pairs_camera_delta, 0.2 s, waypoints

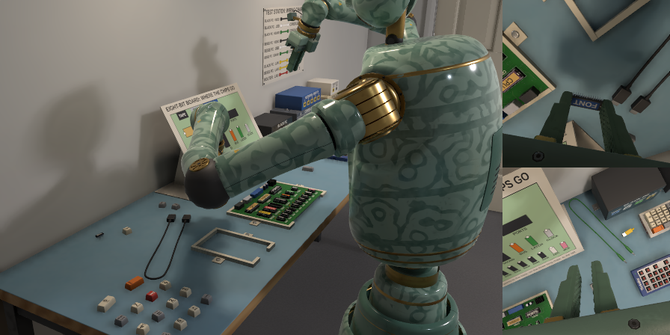R 134 -325 1592, -30 75 59, 65 -29 70, 14. L -105 68 1259, -4 86 50, -98 7 -20, 34. Base. Camera 574, 0 -94 -34

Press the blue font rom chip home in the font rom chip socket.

R: position x=+0 y=+0 z=+0 | L: position x=+64 y=-9 z=+26 rotation rx=+1.4 ry=+12.9 rz=+3.8 grip=-34 | base forward=+0 left=+0 turn_left=+0.0
